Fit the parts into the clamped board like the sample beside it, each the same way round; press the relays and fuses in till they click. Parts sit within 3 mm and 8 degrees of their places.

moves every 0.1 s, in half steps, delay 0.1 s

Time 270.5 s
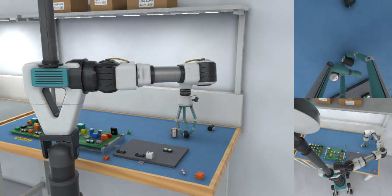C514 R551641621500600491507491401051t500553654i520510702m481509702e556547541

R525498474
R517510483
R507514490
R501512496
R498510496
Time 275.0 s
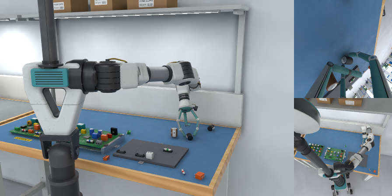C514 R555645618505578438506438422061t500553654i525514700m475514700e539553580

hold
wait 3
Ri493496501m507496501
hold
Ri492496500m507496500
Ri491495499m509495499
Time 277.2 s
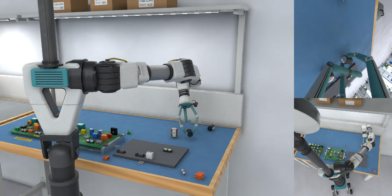C514 R555639618505578438506438422051t500553654i519509701m481509701e540550579

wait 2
R476476500499490509500
R450454502498478520500
R422438504496466534500
R403434503496458541500
R393436504494452547500e493480510
R389438506496450548500e489472516
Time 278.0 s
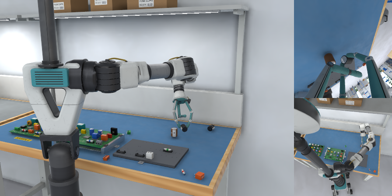C514 R544631619503578438528439426051t500553654i519509701m481509701e540547578

R387444505496448551500e485472521
R386452503498448552500e484478523
R386468503497448554500e481494524
R385482505497448554500e474496533
R383492504498448555500e472500537
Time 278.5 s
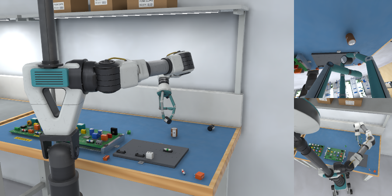C514 R520621620499577436573457447051t500553654i519509701m481509701e538542581

R383494504498448555500
R383494504500448556500
R384494502500450556500
R386494503503450556500
R386494503503450556500e465510537
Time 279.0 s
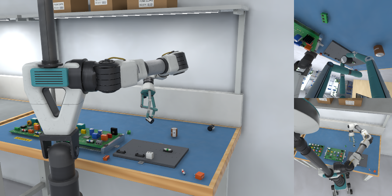C514 R496620621494574434598491481051t500553654i519509701m481509701e532543588

R386494503505448557500e461502539
R386494503503448558500e457508541
R386494503503448558500e458518536
R387494505506450558500e458528536
R387494505506450558500e453530536
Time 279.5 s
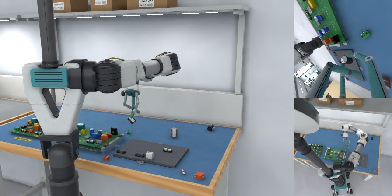C514 R472619622489572432593532519051t500553654i519509701m481509701e524545597

R387496505508450559500e451532536
R387496505508450559500e450532533
R387498505508450559500e444536534
R390498504508452559500e443538533
R395502505509454557500e443536529
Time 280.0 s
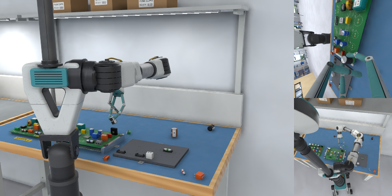C514 R448618623484570430559563550051t500553654i519509701m481509701e513551604

R412518504507462549500
R430534503507470539500
R456544501505482525500
R474546499504490515500
R488530499
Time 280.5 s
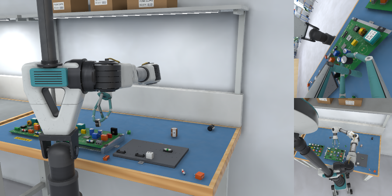C514 R430623625480567429520574564051t500553654i519509701m481509701e502559609

R494516498
hold
hold
hold
hold
hold
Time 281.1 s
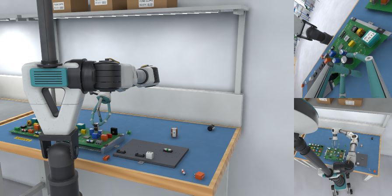C514 R429627625480567429516574565051t500553654i519509701m481509701e501562609

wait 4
R498498499498498499500
R499500502496496499500
R497500501493494500500
R497502501490494500500
R497502501493494500500
hold
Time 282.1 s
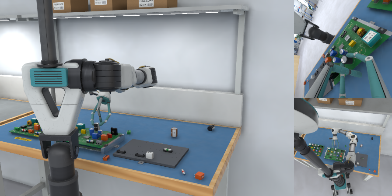C514 R429627625482564426514577563051t500553654i519509701m481509701e498562610

R498502499
R498504496
R499504494
R499504494
R498504496
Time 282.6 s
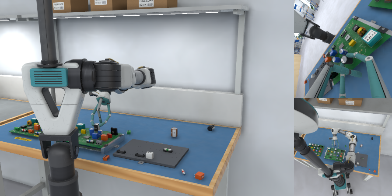C514 R429628625483563425513577562051t500553654i519509701m481509701e496563611

R498504496
R498504499
hold
hold
hold
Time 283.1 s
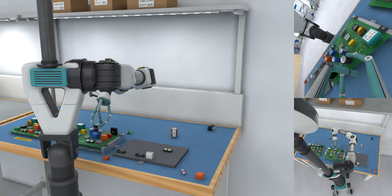C514 R429629625483563425513577562050t500553654i519507701m480507701e497564611

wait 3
R497500498
hold
hold
R497498498
R498494499
R498492499
R499490497
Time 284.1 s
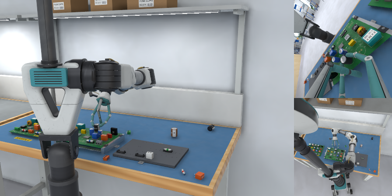C514 R429629625483563425513577562050t500553654i519507701m480507701e496564611

R498492496
hold
hold
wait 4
R496498499
R494498501498498499500
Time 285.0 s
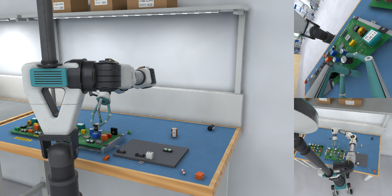C514 R429628625483564425514577562050t500553654i519508701m481508701e497563611

R494500501496496499500
R496502499
R499504497498498499500
R501504496
hold
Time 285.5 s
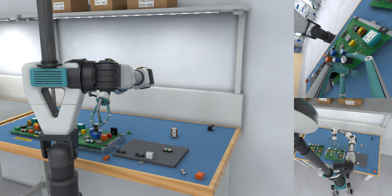C514 R429628625484562423513578561050t500553654i519508701m481508701e494564612

R497502498
hold
hold
hold
hold
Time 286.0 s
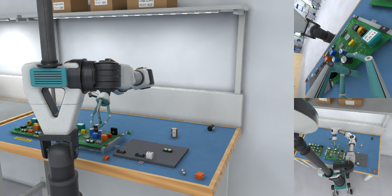C514 R429629625484562423513578561050t500553654i519508701m481508701e494564611

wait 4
R499500497
R499502497
R499504497
R498504499
R497504498
hold
hold
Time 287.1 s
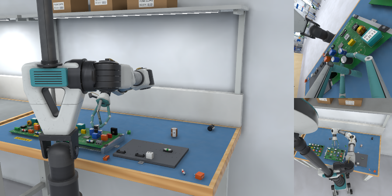C514 R429630625484562423513578561050t500553654i519508701m481508701e494565611

hold
hold
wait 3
Ri508505500m492505500
Ri507504500m493504500
Ri508504499m493504499
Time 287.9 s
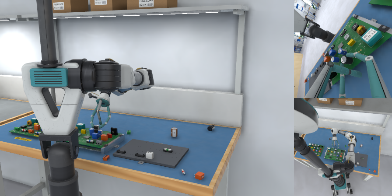C514 R429630625484562423513578561055t500553654i521510701m478510701e494565611

Ri504503499m496503499
Ri500502499m500502499
Rm502501499
hold
Ri499501500m501500500
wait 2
R509464497503500499500
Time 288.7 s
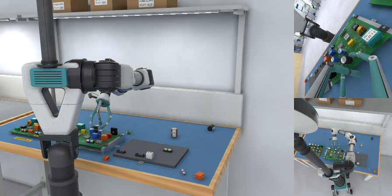C514 R429630625484562423513578561062t500553654i525514700m474514700e494565611

R525436495507502497500
R566434490516504494500e580440475
R603458484525506488500
R633478480531506487500
R643490480534506487500
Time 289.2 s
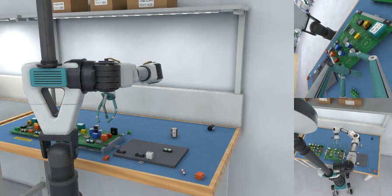C514 R441622624486571431517571568062t500553654i525515700m474514700e506557608

R646492479536506486500
R644494478535508485500
R644494478536508486500e608462393
R644496478535508488500e601466385
R644496478535508488500e593472377
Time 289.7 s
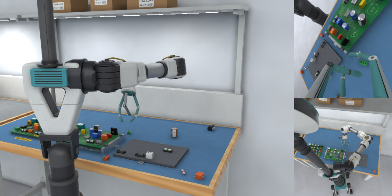C514 R473622622490587452527549583062t500553654i525515700m474514700e532548589

R644498478535508488500e583482373
R643496480535510488500e574488369
R644500478535510488500e565494365
R643498480535510488500
R640498478535508488500
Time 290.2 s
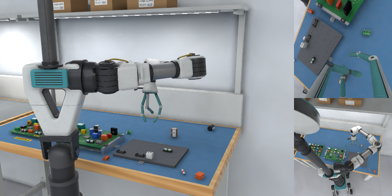C514 R504623619494597477536524590062t500553654i525515700m474514700e550543562

R624498479531508490500
R606500484527506492500
R581508488521506495500
R557516491515504496500
R531514494
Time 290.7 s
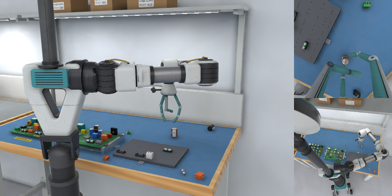C514 R528624618499600497542503591062t500553654i525515700m474514700e557545537

hold
R501502498501500498500
hold
hold
hold
hold
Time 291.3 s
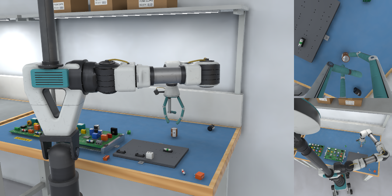C514 R531626617500600500542500591062t500553654i525515700m474514700e557546533

R497496498i502501499m499502499
hold
Ri502501500m499501500
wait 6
R501510498
R506524499
R508534498
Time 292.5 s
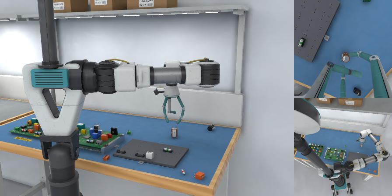C514 R531626617500600500542500591064t500553654i527516700m473515700e557546533

R510536500
R507532500
R506528499
R501522498
R498516499
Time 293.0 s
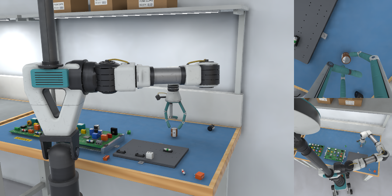C514 R534634618500600500542500591064t500553654i527516700m473515700e557547533

hold
R498502499
hold
hold
hold
hold
